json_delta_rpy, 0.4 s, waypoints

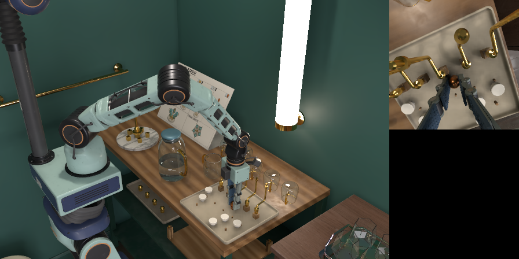R 466 -253 836, 0 0 -100, -14 -99 0, 22. Base. Camera -392 -1197 1894, 51 70 -51, 80 -59 -2

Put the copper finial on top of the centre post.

{"arm": {"position": {"x": -1.1, "y": 21.6, "z": 96.1}, "rotation": {"roll": 0.3, "pitch": 0.1, "yaw": 1.4}, "grip": 0.09}}
